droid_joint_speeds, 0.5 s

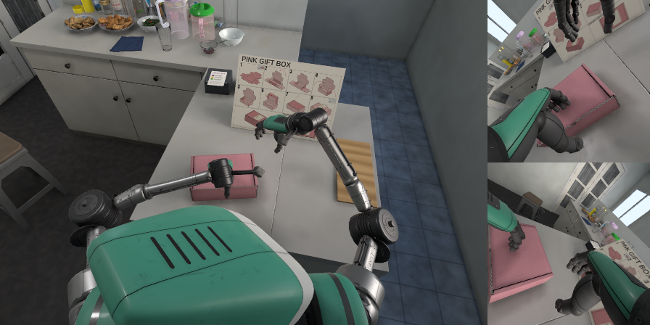R joints 85 38 -44 86 76 -75 -9, 655 -140 966, 11 10 -99, 70 70 15, 65, tips 15 7 124, 21 87 125, 4 87 125, -12 87 121, -27 90 109. L joints 98 26 -77 109 50 -96 78, 539 2 893, 1 1 -100, -100 -4 -1, 70, tips 15 -4 124, 21 -90 125, 4 -88 126, -13 -89 122, -28 -92 108. Torso joints 144. Base. Camera -25 -18 1672, 64 -4 -76, -4 -100 2

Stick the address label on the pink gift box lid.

[-0.01, 0.00, 0.00, 0.00, 0.00, 0.00, 0.00, 0.33, 0.000, 0.000, 0.000, 0.000, 0.000, 0.000, 0.000, 0.000, 0.000, 0.000, 0.000, 0.000, 0.000, 0.000, 0.000, 0.19, -0.07, 0.17, -0.11, 0.21, -0.16, -0.12, 0.27, 0.000, 0.000, 0.000, 0.000, 0.000, 0.000, 0.000, -0.002, 0.001, 0.000, 0.000, 0.000, 0.000, 0.000, 0.000, 0.002, 0.000, 0.000, 0.000]
